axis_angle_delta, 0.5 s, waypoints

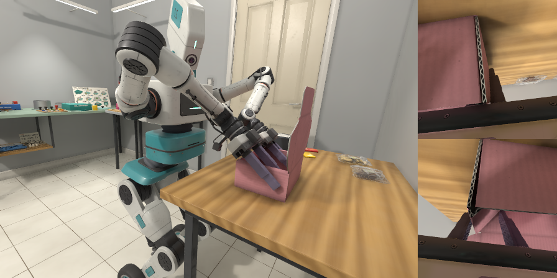R 539 -126 852, 76 2 -65, 2 100 6, 55. L 542 76 831, 78 -1 -63, 1 100 0, 9. Base. Camera 648 -676 1090, -52 82 -24, 83 55 5

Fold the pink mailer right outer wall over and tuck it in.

right position: 0.0 -1.8 -0.9; rotation: -0.72 -0.69 -0.05 4.7; gripper: 1.5
left position: 0.2 0.1 -0.7; rotation: 0.06 -1.00 0.05 1.5; gripper: 0.9
base: 0.0 0.0 0.0
